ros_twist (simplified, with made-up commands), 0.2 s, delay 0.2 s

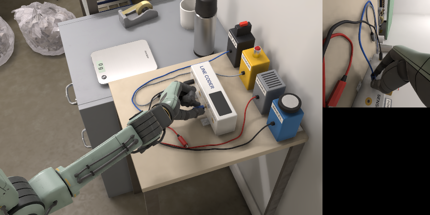R 502 436 47, 77 25 -58, -28 96 3, 1, tips 16 41 149, 22 69 151, 8 53 81, -13 50 72. Camera 463 -298 1029, -5 60 -80, 100 3 -4

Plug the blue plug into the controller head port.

twist: {linear: {x: 0.003, y: 0.000, z: 0.003}, angular: {x: 0.00, y: 0.00, z: 0.00}}
gripper: {position: 0.000}
thumb: {thumb_x: -0.004, thumb_y: 0.021, thumb_z: -0.006}
index: {index_x: 0.002, index_y: -0.018, index_z: -0.006}
middle: {middle_x: 0.000, middle_y: 0.000, middle_z: -0.012}
ring: {ring_x: 0.000, ring_y: 0.002, ring_z: -0.005}
